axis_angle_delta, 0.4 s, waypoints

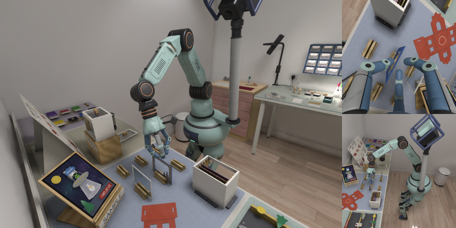R 471 277 128, -3 40 -91, 99 14 3, 25, tips 0 -20 146, 18 10 146, -18 10 146. Base. Camera 758 742 534, -54 -74 -40, -80 60 -3

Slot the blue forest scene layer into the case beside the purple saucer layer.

position: 0.4 -0.6 -0.8; rotation: -0.11 0.04 -0.99 0.4; gripper: 2.5; thumb: 0.0 0.0 0.0; index: 0.0 0.0 0.0; middle: 0.0 0.0 0.0
base: 0.0 0.0 0.0
